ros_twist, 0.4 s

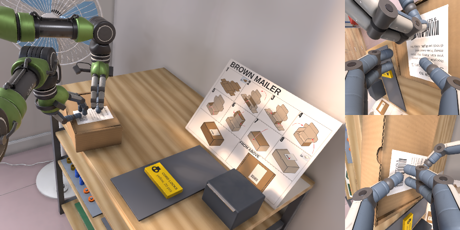R 439 -61 868, 71 -12 -69, 68 -12 72, 1, tips 0 -7 144, 12 10 146, -12 10 146. L 483 -98 894, -54 -47 -70, 54 45 -71, 42, tips 0 37 147, 12 -23 146, -12 -23 146. Base. Camera -99 -666 1433, 74 38 -56, 54 -83 15

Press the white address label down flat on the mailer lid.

right_twist: {linear: {x: -0.001, y: 0.000, z: 0.000}, angular: {x: 0.01, y: 0.01, z: 0.00}}
right_gripper: {position: 0.016}
right_thumb: {thumb_x: 0.000, thumb_y: -0.011, thumb_z: 0.003}
right_index: {index_x: 0.000, index_y: 0.000, index_z: 0.000}
right_middle: {middle_x: 0.000, middle_y: 0.000, middle_z: 0.000}
left_twist: {linear: {x: -0.009, y: 0.006, z: -0.022}, angular: {x: 0.00, y: 0.00, z: 0.00}}
left_gripper: {position: 0.052}
left_thumb: {thumb_x: 0.000, thumb_y: -0.026, thumb_z: 0.002}
left_index: {index_x: 0.000, index_y: 0.000, index_z: 0.000}
left_middle: {middle_x: 0.000, middle_y: 0.000, middle_z: 0.000}
cmd_vel: {linear: {x: 0.000, y: 0.000}, angular: {z: 0.000}}
